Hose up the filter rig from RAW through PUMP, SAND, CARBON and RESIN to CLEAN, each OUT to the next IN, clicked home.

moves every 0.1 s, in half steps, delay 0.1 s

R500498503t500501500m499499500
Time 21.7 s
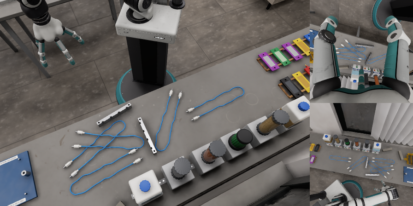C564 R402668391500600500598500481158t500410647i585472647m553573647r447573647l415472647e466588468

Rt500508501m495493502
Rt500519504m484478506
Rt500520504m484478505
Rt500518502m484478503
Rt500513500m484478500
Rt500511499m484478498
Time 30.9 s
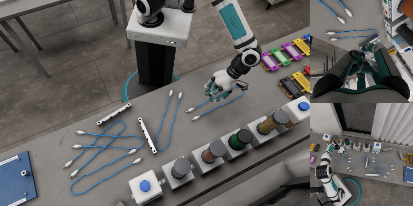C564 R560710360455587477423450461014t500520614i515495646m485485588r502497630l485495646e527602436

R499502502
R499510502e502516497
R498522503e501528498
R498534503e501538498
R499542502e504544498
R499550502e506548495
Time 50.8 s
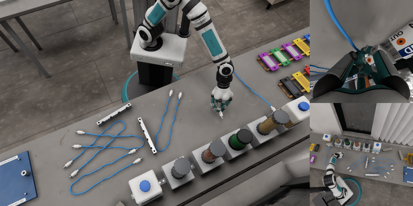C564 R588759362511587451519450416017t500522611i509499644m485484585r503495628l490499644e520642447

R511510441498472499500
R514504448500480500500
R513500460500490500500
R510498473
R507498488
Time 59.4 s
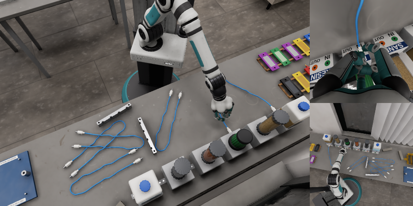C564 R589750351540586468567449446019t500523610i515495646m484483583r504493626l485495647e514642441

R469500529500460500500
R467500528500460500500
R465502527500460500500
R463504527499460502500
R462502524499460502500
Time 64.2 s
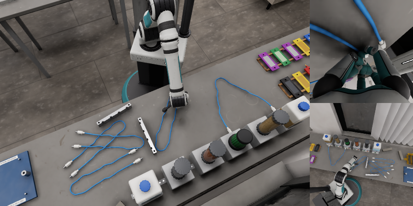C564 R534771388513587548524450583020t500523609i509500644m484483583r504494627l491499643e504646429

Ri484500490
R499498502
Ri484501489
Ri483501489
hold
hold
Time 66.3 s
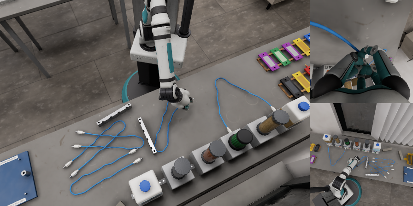C564 R542755373545587521579450536020t500523609i508499643m484483583r504494627l489498644e498639440

R519498484498538499500
R521500485498538499500
R522498484500538500500
R523498482500538500500
R522500484498538499500
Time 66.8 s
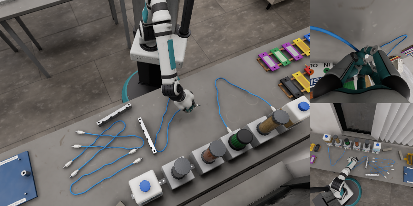C564 R548755368549587505586450509020t500524608i508499643m484483583r504494627l489498644e498638443

R524500485498538499500
R525500483500538500500
R528500483500538500500
R529500481498538499500
R530502483498538499500
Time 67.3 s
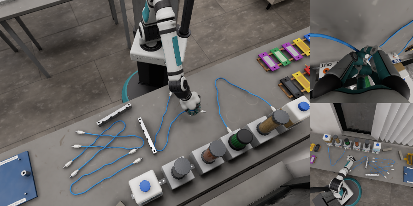C564 R555755362548587487584450478020t500523608i508499643m484483582r504494627l489498644e500638445

R530502483500538500500
R530504483500538500500
R530504480498538499500
R531506478497538500500
R531508478499538502500
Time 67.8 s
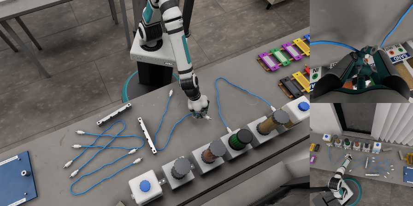C564 R565757355539587469569450448020t500523609i508499643m484483582r504494627l489498644e505638445

R529510481500536500500
R526510482501532498500
R523510482500530500500
R524508481498530499500
R524506481498530499500
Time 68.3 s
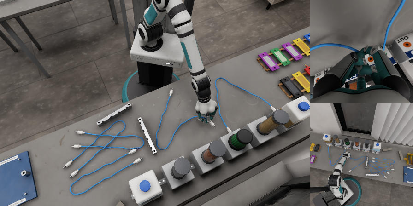C564 R572761349528587459551450430020t500524608i508499643m484483582r504494627l489498644e512641441

R525504473498528499500
R525502466500524500500
R521500465500514500500
R516498472
R508498483
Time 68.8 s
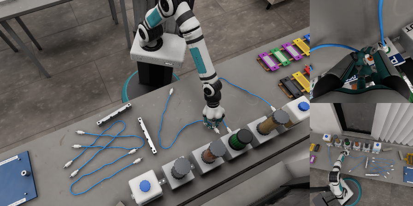C564 R578762341521587455538450422020t500524608i507499643m484483582r504494627l489498644e517645436

hold
hold
hold
hold
R501496498503506500500
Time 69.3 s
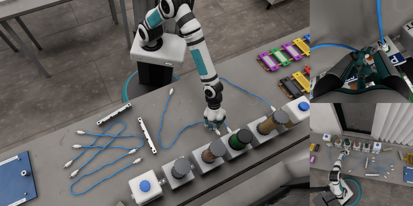C564 R579762339522586455538450422020t500523609i507499643m484483582r504493626l489498644e518646435

R503494492507508500500
R504496491504506501500
R504498488
R506496492498502499500
R509492492497502498500
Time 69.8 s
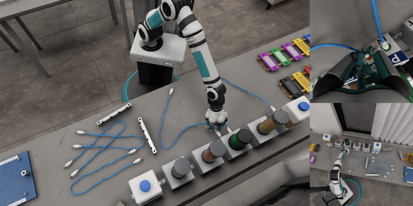C564 R580761337519588456535452419020t500524608i507499643m484483582r504494627l489498644e519648433

R509490492496502499500
R508490489496502499500
R506494489
hold
Rl512506492
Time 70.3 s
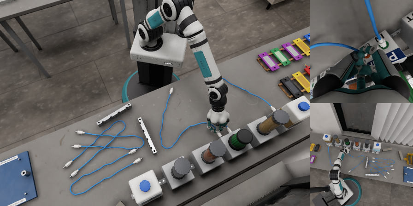C564 R582760335519587454533451420020t500524608i507496643m484483582r504493626l489493645e520648432

R502496494
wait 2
R506494485
R511492476
R511492471
R514488468i485508489
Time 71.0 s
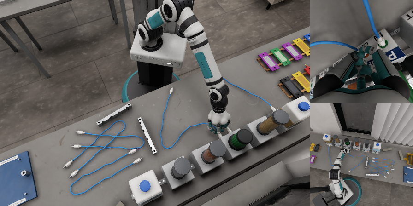C564 R583760334519587455534451420020t500524608i507494644m484483582r503493626l488494644e521649431

R516490462i485510489
R517492460
R515494464
hold
hold
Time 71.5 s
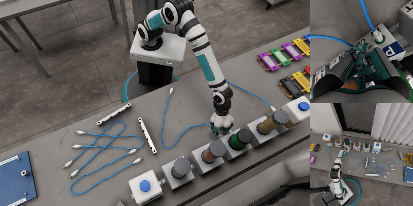C564 R585758330518588456534452419020t500524608i505482643m484483582r504493626l486483646e523652428

R508502476
hold
hold
R500506493
R493510510
R487512520
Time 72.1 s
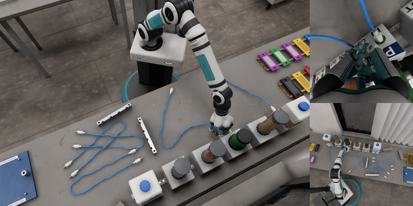C564 R584759331518587455533451419021t500524608i506489644m484483582r504493626l487489645e522650429

R485512526
R487508520
hold
Ri485500490l510497494
Rl510497495
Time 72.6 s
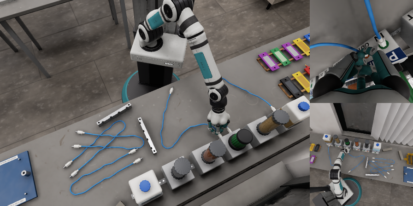C564 R582761334519586454533450420021t500524608i507499643m484483582r504493626l490501643e521649432

Ri504498500l494498499
Ri511497501l489497500
Ri511497501l489497500
Ri512496502l491497501
Ri504498502l500497503
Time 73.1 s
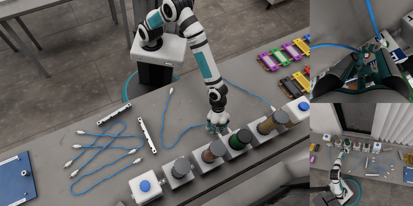C564 R582761335519587454533450420020t500524608i515497643m484483582r504494627l481498642e520648432

Ri500499503l505498503
Ri497500502l506499502
Rl503500502
hold
Rl501500501
hold
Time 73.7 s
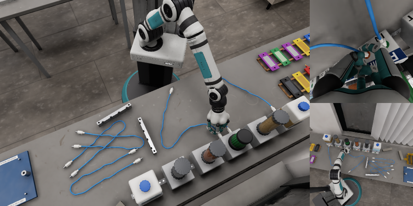C564 R582761335519587454533450420021t500523609i516495646m484482581r504493626l484495646e520648432

hold
R494470515500498500500
R488444526500492500500
R483444532500480500500
R479466535500470500500
R478482536500464500500
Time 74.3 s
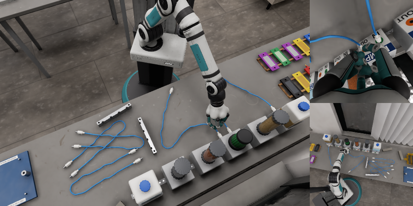C564 R580752340524587456541450424021t500524608i516495646m484482581r504493626l485495646e516644438

R478488536500462500500
R475492537500462500500
R473496537500462500500
R471498536500462500500
R469500532500462500500
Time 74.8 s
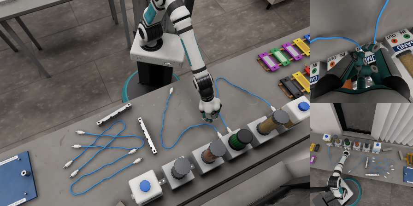C564 R573750351539587468567450445021t500524608i516495646m484482581r504493626l485495646e507639445

R467502531500462500500
R466502532500462500500
R466502532500462500500
R467502531500462500500
R467502528500462500500
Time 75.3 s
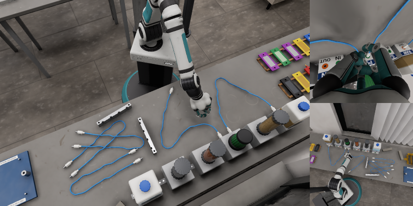C564 R565751358547586482580450468021t500524608i516495646m484482581r504493626l485495646e503638446

R466502529500462500500
R466504529500462500500
R466504529500462500500
R466504529500462500500
R466504529500462500500
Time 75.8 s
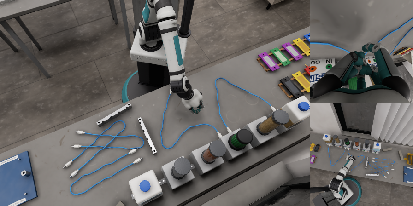C564 R556752366551586499586449498021t500524609i516495646m484482581r504493626l485495646e500638446

R466504529500462500500
R465504527502462501500
R467504528502464501500
R467506528500464500500
R466504529500462500500
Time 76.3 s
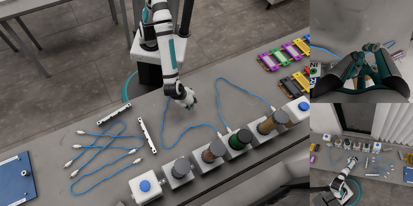C564 R548754374548586517582449528021t500524608i516495646m484482581r504493626l485495646e498638443

R466504529500462500500
R467504528500462500500
R469504529500462500500
R469504529499464502500
R466504529499464502500
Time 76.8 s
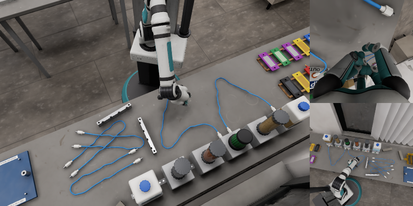C564 R538756383538586533565450557021t500524608i516495646m484482581r504493626l485495646e498639441

R466504529500462500500
R467504528500462500500
R469504529500464500500
R467504531500464500500
R467504531502462501500
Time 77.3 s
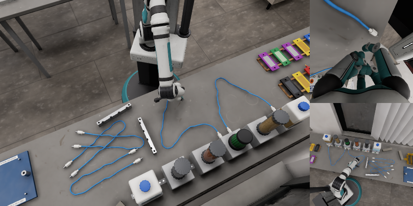C564 R529757389526587543544450575021t500524608i516495646m484482581r504493626l485495646e497639441

R469504529502464501500
R471504526500476500500
R473504523
R484500515
hold
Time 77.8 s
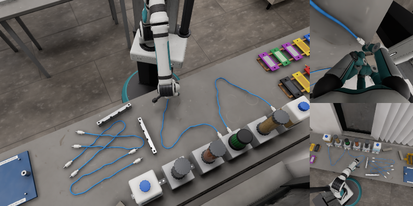C564 R522758396516586548527450582021t500524609i516495646m484482581r504493626l485495646e497638442

hold
R499500502500498500500
hold
R499498502
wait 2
R499522502499502502500
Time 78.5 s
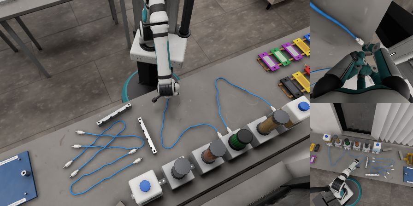C564 R522758396516586548526450582021t500524608i516495646m484482581r504493626l485495646e497638443

R498544503
R498548503
R499540502500502500500
R499530502
R499520502
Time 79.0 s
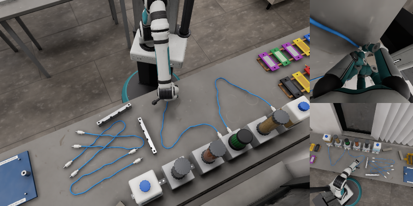C564 R522768396516586548528450582021t500524608i516495646m484482581r504493626l485495646e498641437

R498508503
Ri500497501l499497501
R499504504i500495502l498494502
Ri501493504l497492503
Ri488499499l511498499
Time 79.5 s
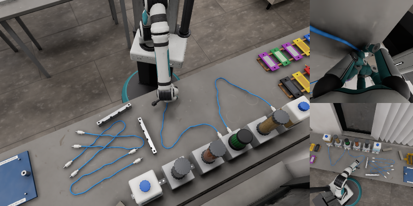C564 R521770396516587547528450582021t500524608i514497646m484482581r504493626l485497646e498642435

Ri478504485l520503488
Ri481504485l519503488
Ri486502489l512500492
Ri485500490l511498494
Rl510498495
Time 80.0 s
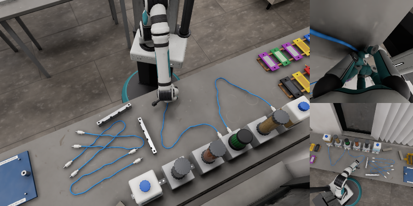C564 R522771396516587547528450582021t500524608i509499643m484482581r504493626l491499644e498642435

Ri484501490
Ri484501489
Ri483502489
Ri483502488l510498495
hold
hold
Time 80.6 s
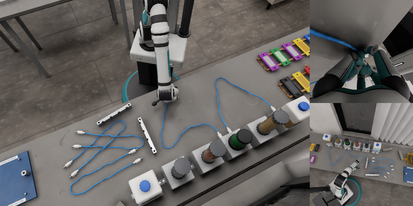C564 R521771396516587547528450582021t500524608i509499643m484482581r504493626l490499644e498642435

R507472498500502500500
R515446496500506500500
R522442497498518499500
R526450495498532499500
R533462492500538500500
